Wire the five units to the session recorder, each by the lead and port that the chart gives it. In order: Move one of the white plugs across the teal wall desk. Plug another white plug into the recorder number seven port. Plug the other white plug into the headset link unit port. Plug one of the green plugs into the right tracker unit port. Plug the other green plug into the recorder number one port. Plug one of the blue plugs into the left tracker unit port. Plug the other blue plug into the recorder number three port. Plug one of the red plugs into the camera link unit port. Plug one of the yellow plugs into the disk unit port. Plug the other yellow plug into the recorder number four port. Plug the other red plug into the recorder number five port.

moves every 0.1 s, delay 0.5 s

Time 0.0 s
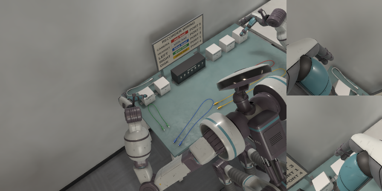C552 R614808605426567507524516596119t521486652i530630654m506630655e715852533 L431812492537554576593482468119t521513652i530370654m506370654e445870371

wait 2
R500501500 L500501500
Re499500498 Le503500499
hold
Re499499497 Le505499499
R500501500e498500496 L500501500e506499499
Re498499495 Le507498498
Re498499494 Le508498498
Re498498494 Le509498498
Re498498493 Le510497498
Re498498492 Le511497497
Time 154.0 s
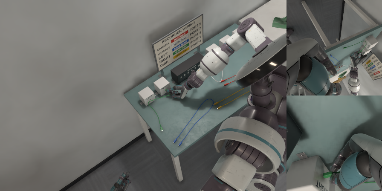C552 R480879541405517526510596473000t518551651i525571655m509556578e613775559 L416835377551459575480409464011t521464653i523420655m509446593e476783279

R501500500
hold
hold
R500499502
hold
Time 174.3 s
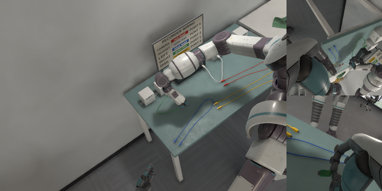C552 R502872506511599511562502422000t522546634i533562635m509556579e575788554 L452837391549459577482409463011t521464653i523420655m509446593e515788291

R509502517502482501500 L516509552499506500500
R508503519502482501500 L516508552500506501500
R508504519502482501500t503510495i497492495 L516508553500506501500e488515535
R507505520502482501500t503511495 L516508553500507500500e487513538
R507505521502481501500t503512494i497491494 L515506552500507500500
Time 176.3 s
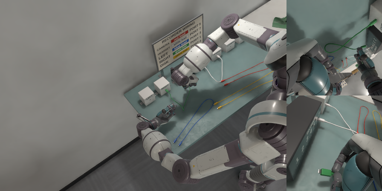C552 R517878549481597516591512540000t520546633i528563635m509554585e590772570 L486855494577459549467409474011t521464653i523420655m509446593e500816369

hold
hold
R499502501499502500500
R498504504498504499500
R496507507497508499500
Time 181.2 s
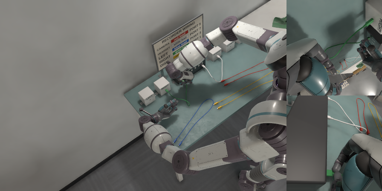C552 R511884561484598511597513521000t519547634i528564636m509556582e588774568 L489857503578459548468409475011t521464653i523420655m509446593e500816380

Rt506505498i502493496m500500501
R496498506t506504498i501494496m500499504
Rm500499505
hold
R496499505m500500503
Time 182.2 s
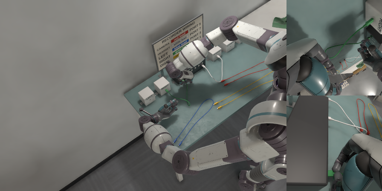C552 R511883562484598511597513521000t519548634i528565636m509554584e588774568 L489857503578459548468409475011t521464653i523420655m509446593e500816380

hold
hold
hold
R498499504
R500499501
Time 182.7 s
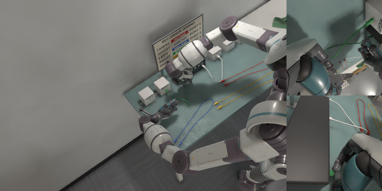C552 R510883562484598511597513521000t518548633i528565636m509554586e587774567 L489857503578459548468409475011t521464653i523420655m509446593e500816380

R501500500
R501500498
hold
Rm500500501
Rm499500500
Rt504506497i501493496m500500497
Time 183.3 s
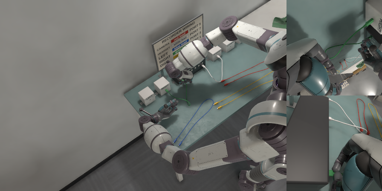C552 R510883562484598511597513521000t519547634i528565636m509554586e588774568 L489857503578459548468409475011t521464653i523420655m509446593e500816380

Rm500500496
Rt504507497m500500496
Rm500500497
hold
Rm500501498
hold
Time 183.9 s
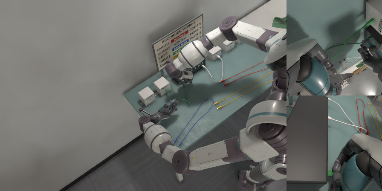C552 R510883562484598511597513521000t521546634i528564636m508554585e588774568 L489857503578459548467409475011t521464653i523420655m509446593e500816380

hold
R499499501t504505497i501495497
R499499502t504499498i500504498m500501504
Rt503492501i498513500m500498507
Rt503490500i498516500m500499512
R500497501t503490501
R500496500t503493500
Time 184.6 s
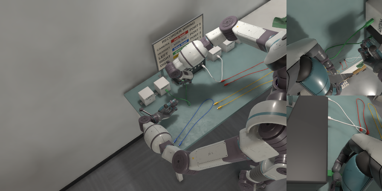C552 R510883562484598511597513521000t521546634i528564636m509555580e588774568 L489857503578459548468409475011t521464653i523420655m509446593e500816380

R500494499m500500502
R501492498t502498500
R504488495t500502500
R507483492501500500500
R514478487503499500500t499502500
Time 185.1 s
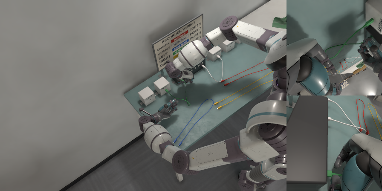C552 R510882562484598511597513521009t522537633i526579635m509554591e588773568 L489857503578459548468409475011t521464653i523420655m509446593e500816380

R521475481506498501500
R527473477508497501500
R529471475509497501500e512484510
R529472475509498501500e504476508
R528474476509498501500e497472506
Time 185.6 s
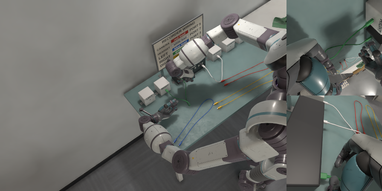C552 R512877560484598512597513521012t525535633i526581635m509554593e590771570 L489857503578459548468409475011t521464653i523420655m509446593e500816380

R521480482507498501500e494475503
R514488489504499500500e495485501
R506494495502500499500
hold
hold
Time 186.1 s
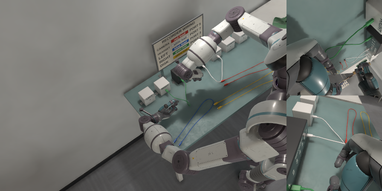C552 R526862548480595525595513528012t524535633i526581635m509554593e597763575 L489857503578459548467409475011t521464653i523420655m509446593e500816380

hold
hold
hold
hold
R500500499
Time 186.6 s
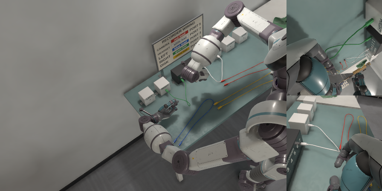C552 R532855543478592532594512531012t524536633i526581635m509554593e596755576 L489857503578459548468409475011t521464653i523420655m509446593e500816380

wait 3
Rt500500501i499501502
Rt501492509i498511512
Rt501477519i496529519
Rt501464518i497540514
Rt498464509i499532504
Rt497476500
Rt497488497i500506498
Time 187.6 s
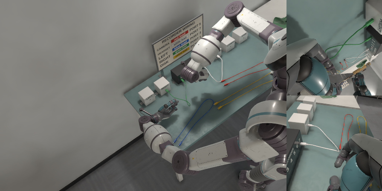C552 R532855542478592532595512530012t524535634i526581636m509554593e595755576 L489857503578459548468409475011t521464653i523420655m509446593e500816380

Rt498494498
Rt499497499
hold
Rt500507502i500498501
R500501498499499500500t500511502i500495501 L499499496
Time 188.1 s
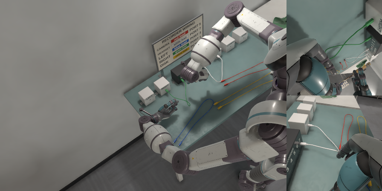C552 R532855542478592532595512530078t523492653i522627654m509554593e595755576 L489857503578459548468409475011t521464653i523420655m509446593e500816380

R499501496498497500500t500513501i500492501 L497498490
R497502491496493500500t500511500i500491500 L493497479
R495503486494490501500t500510500i500491500 L490495469
R494504482493487501500t500510500i500491500 L487493459
R494504479492485501500t500511500i500490500 L485492452e495493461
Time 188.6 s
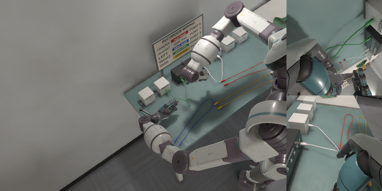C552 R532855542478592532594512531080t521490653i522626654m509554593e595755576 L489857503578459548468409475011t521464653i523420655m509446593e500816380

R493505477490484502500t500511500i500489500 L483492449e495490460
R492505478490484502500t500510500i500489500 L483491449e497490463
R492505478491484502500t500509500i500490500 L484491449e499491464
R492505477491484503500t500508500i500490500 L484492449e499490466
R493505476492484505500t500509500i501490500 L484493448
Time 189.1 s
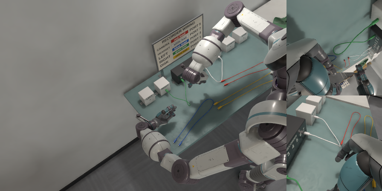C552 R529857535473595518588516545054t522508653i522610655m509554593e595756576 L484854487578460548468409476011t521464653i523420655m509446593e499815368

R493503477493484507500t500509500i501489500 L483491449
R493503476494484508500t500510500i501489500 L484491449
R492504476495485509500t500510500i500494500e501497501 L484491449
R492504476495485510500t500504500i500495500e494487500 L484491449
R491503476495485511500t500504500i500497500e490480499 L483491449
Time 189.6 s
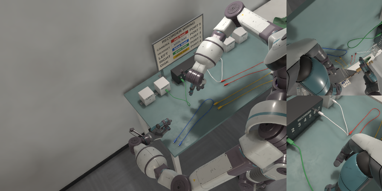C552 R525860521468594493570529565030t522523654i522593655m509554593e596756576 L475849460578460548468409476011t521464653i523420655m509446593e497810347

R492503476496485510500t500503499i501494499m500500499e490485498 L484493449
R492502476498485511500t500501500i500499500m500501500e492493498 L484492450
R494502477500486511500t500501500m499500500e494501498 L485492452
R494502479502486512500m500500501e496507498 L485492453
R493501479503486513500 L485491455
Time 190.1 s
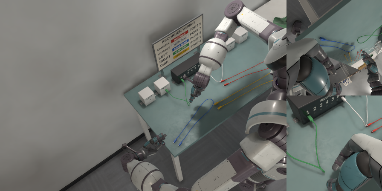C552 R520862507458587473543545579012t522535654i523581655m509554593e596754576 L466844432578460548468409475011t521464653i523420655m509446593e498804331

R494502479504487513500 L486492457500501500500
R494501479504487513500 L486493458e497488491
R493501479504487513500 L487493459e497488493
R493503479505487514500 L488494463e496489495
R493503479505487514500 L490495469e492482496
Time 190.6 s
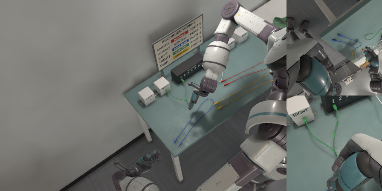C552 R515862494451578460510550586009t522538653i523579655m508554593e591752575 L457840405578459548468409475011t521464653i523420655m509446593e499797319

R494506478506487513500 L493497478e490480498
R491507478507488512500 L495496485e492483499
R491512475507488512500e481519485 L498499492e495491501
R491515474508488512500e476518481
R491516473509488511500e472516478
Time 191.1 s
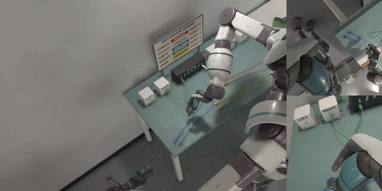C552 R511863482445569453477541588009t522538653i523579655m509554593e588759572 L450836384578459548468409476011t521464653i523420655m509446593e498791314

R490515473509488511500e470514476
R492515475508489510500e473512477
R493512479507491508500e477510479
R494508485505493506500e483506484
R497506490503496504500e488504489
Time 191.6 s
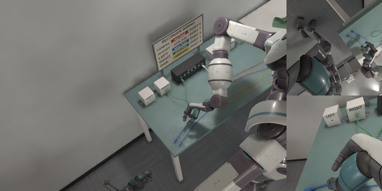C552 R507868469442564449449520584009t522538653i523579655m509554593e579768565 L448835378578459548467409475011t521464653i523420655m509446593e494784313

R498503496501498502500
R499501499
hold
hold
R496502498500499500500
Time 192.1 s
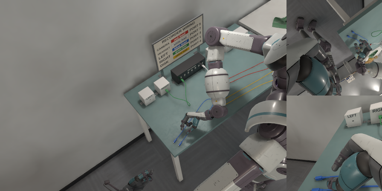C552 R503874457442562447434502575009t522538653i523579655m509554593e565774554 L448835378578459548467409475011t521464653i523420655m509446593e494784313

R490504496
R482507492500497500500
R475510489500495500500
R472512488500495500500
R473513489500496500500
R479513491500496500500
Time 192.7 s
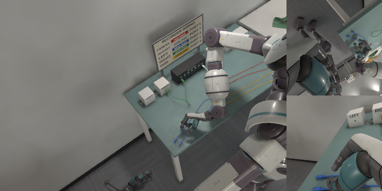C552 R502875456442561446432501574009t522538653i523579655m509554593e563774552 L448835378578459548467409475011t521464653i523420655m509446593e494784313

R486512494
R493512498
R498512499
R500509500
R500507500
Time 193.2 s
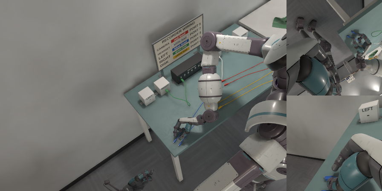C552 R489881451446561442427501569009t522538653i523579655m509554593e557775546 L448835378578459548467409475011t521464653i523420655m509446593e494784313

R500507500501500499500t497499500
Rt495499500
hold
Rt494499499
Rt493499499
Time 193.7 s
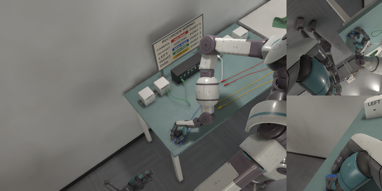C552 R485886449447561441426500567008t524538653i524578655m509554593e555779542 L448835378578459548467409475011t521464653i523420655m509446593e494784313

R500504499t492499499
R501502499
Rt491499500i498501500
hold
hold
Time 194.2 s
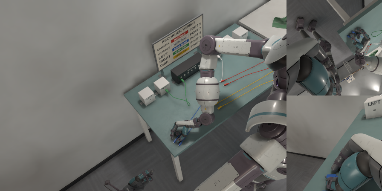C552 R485886449447561441426500567008t525537653i524578655m509554593e555779542 L448835378578459548467409476011t521464653i523420655m509446593e494784313

Rt491498500
hold
hold
R500501501t490498500
R501499501
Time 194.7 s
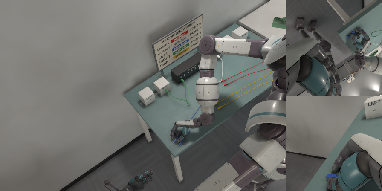C552 R485886449447561441426501567008t523538653i523579655m509554593e555778542 L448835378578459548467409475011t521464653i523420655m509446593e494784313

R502499501t491498500i500499500
R504501501
R504504501t494498500
R502506500
R501506500t495497500
hold
Rt494496500
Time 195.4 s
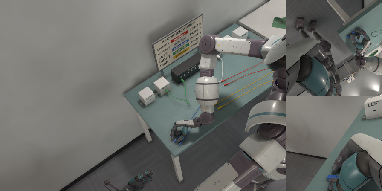C552 R485885449447561441426501567008t519538653i523579655m509554593e555778543 L448835378578459548467409475011t521464653i523420655m509446593e494784313

hold
Rt493495501
hold
Rt496498501i500498500
Rt499503500i501495500
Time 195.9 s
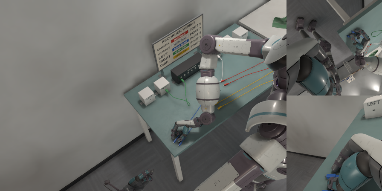C552 R486885449448561441426501567007t521539653i523578655m509554593e555778543 L448835378578459548467409475011t521464653i523420655m509446593e494784313

Rt500505500i501494500
Rt499505500i501494500
Rt498505500i501495500
Rt497505500i500494500
Rt497502499i500498500
Rt498507497i501494497m500500498
Rt498512495i502489495m500499496
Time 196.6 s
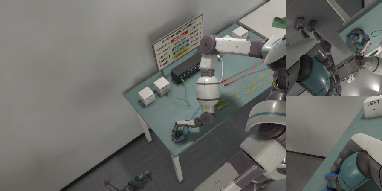C552 R487886449448561441425501567002t524542654i524573655m509554593e555778543 L448835378578459548467409475011t521464653i523420655m509446593e494784313

Rt498516495i502487495
Rm500500496
Rm500500496
Rm500500496
Rm500500496
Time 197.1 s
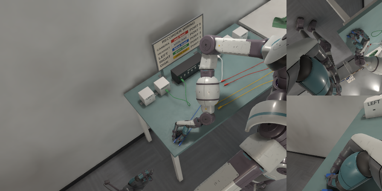C552 R486886449448561441426501567000t525544654i525569655m509554592e555778543 L448835378578459548467409475011t521464653i523420655m509446593e494784313

hold
Rm500500496
R500499501
R500496501m500500497
R500490501500500500500t498511496i502488496m500501497
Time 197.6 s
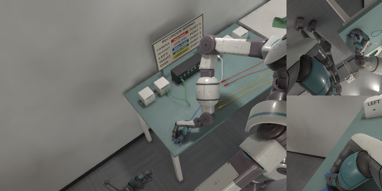C552 R486886449448561441426501567000t525545653i524569655m509554585e555778543 L448835378578459548467409475011t521464653i523420655m509446593e494784313

R500484501499500500500t499507498i501492498
R499482503497502500500t500505498i501494498m500501499
R498482507494505500500
R496483512491508500500
R495486514489509500500m500500501
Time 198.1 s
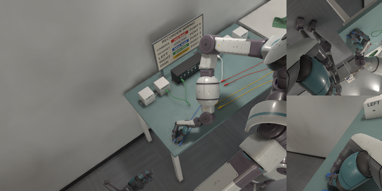C552 R486884449448562441426501567000t523546653i524570655m509554580e555777544 L448835378578459548467409475011t521464653i523420655m509446593e494784313

R494488516488511500500t501507498
R494489517487512501500t501509498i501492498
R494489518486512501500t501510498i501490497m500501499e516504512
R495489517486512500500t501511497i502489496
R493489517486512500500t501509497i501490496
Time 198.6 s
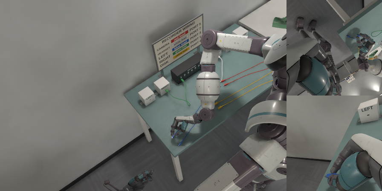C552 R485875453442556440432508573000t522544653i524570655m509555579e558774548 L448835378578459548467409475011t521464653i523420655m509446593e494784313

R493491517486512500500t502511496i502489496
R494493516486512501500t502512496i502488496
R495495515486512500500t501513496i502486495
R495498514486512500500t501513496
R494499514486512500500
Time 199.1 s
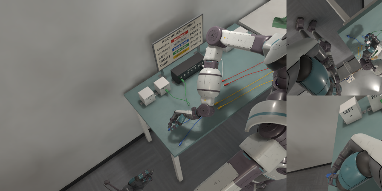C552 R481868462429540442449527581000t523545653i524569655m509556579e567775554 L448835378578459548467409475011t521464653i523420655m509446593e494784313

R495501514486512500500t502513496
R495501513487512500500
R495501513487512500500
R495501513486513500500
R495501513486513500500
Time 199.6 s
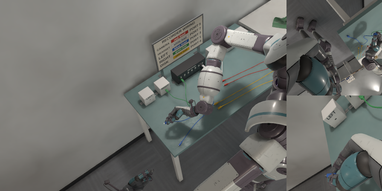C552 R477864471417526450467549581000t523545653i524569655m509556579e575780558 L448835378578459548467409475011t521464653i523420655m509446593e494784313

R494502512486512500500
R494501512486512500500t502511497i502489496
R495501512486512500500t502513496i502487495
R495500511487512500500
R494500511487512500500t502511496i502489496
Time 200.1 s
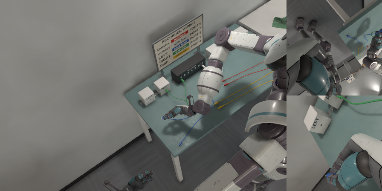C552 R474864479407515466485569571000t523545653i524569655m509556579e580786558 L448835378578459548467409475011t521464653i523420655m509446593e494784313

R494501511486512500500t502513496i502488496
R494501512486512500500t501508498i501492498
R495500511486512500500t501507498i501493498
R495499511486512500500t501508498i501491497
R494500511486512500500t501507498i501492497
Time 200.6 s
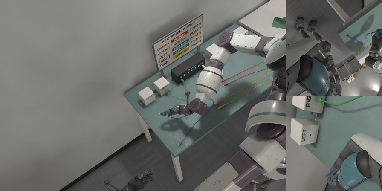C552 R470864486402508484499585552000t523545653i524569655m509556579e584791558 L448835378578459548467409475011t521464653i523420655m509446593e494784313

R494501511487512500500t501506498i501494498
R493501513487512500500
R491503515487511500500m500499501
R490507518487511500500
R488510521488510500500t498506498
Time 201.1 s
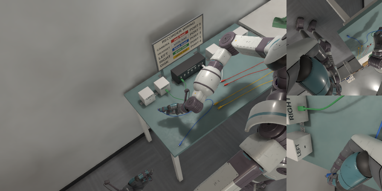C552 R467864494400506505507596527000t524545653i524569655m509556579e587795557 L448835378578459548467409475011t521464653i523420655m509446593e494784313

R487512523488510500500
R486514524489509500500t499507498i501493498
R487514522490508499500t500508498i501492498e498500499
R489511519492507499500t501510498i502490497m500501499e497499500
R492506514495505500500t501511497i502489496e498500500
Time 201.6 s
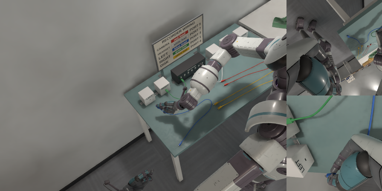C552 R463867503404510525510599501000t524545653i524570655m509555580e589798556 L448835378578459548467409475011t521464653i523420655m509446593e494784313

R496505508497503500500e500501499
R498502503498501500500t500506498i501493498
hold
Rm500499501
R500500500t500507498
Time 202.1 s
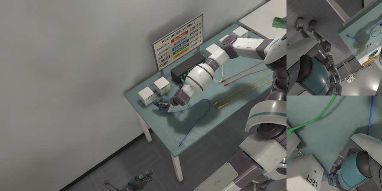C552 R456874515408515537509598482000t522545653i525570655m509556579e588799555 L448835378578459548467409475011t521464653i523420655m509446593e494784313

hold
hold
hold
R499502502498501499500
R497503504496503499500
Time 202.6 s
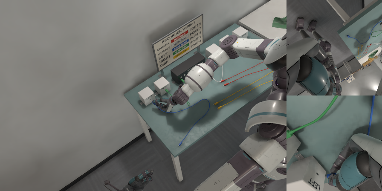C552 R455875516409516538509597479000t522545653i525570655m509556579e588800555 L448835378578459548467409475011t521464653i523420655m509446593e494784313

R494505506495504498500
R493506507494505497500
R493504508495504498500
R495503507497502499500
R497503506
hold
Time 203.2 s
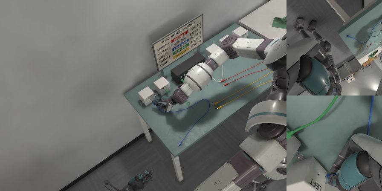C552 R455875517410518540509597476000t522545653i525570655m509555580e588799554 L448835378578459548467409475011t521464653i523420655m509446593e494784313

R500500501
hold
hold
hold
R499501502499500501500
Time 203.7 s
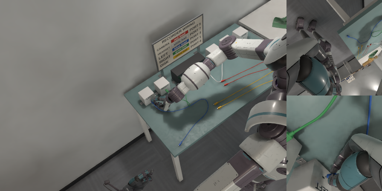C552 R452878521413523543510595469000t522545653i525570655m509555580e586799554 L448835378578459548467409475011t521464653i523420655m509446593e494784313

R498502503
R498502503499500501500
hold
R499501501
R498501501
R498501500
R498501500
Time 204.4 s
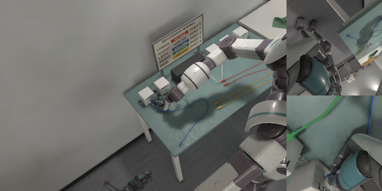C552 R451878522413523543510594468000t522545653i525570655m509555580e586799554 L448835378578459548467409475011t521464653i523420655m509446593e494784313

R498501500
hold
R498501501t501508498i501491497
R498501502t501510498i501490497m500500499
Rt501511497i502489496
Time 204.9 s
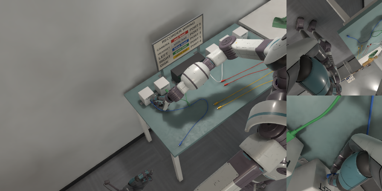C552 R450879523412523543509594468000t522545653i525570655m509555580e586799553 L448835378578459548467409475011t521464653i523420655m509446593e494784313

Rt501512496i502487495
Rt502514496i503485495
hold
R498500502t503516495i503482494
Rt503518494i503480493
